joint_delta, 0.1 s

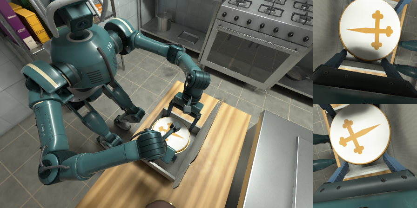R joints 79 34 -55 82 -91 102 -42, 533 -152 917, 2 34 -94, 100 -4 0, 102. L joints 85 12 -65 69 -92 96 -37, 539 -9 915, -1 -32 -95, -100 5 -1, 102. Torso joints 252. Base. Camera 589 -324 1458, -27 51 -82, 85 53 5

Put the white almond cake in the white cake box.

R476499492498488474484499 L476506490511488474496499 B500500500
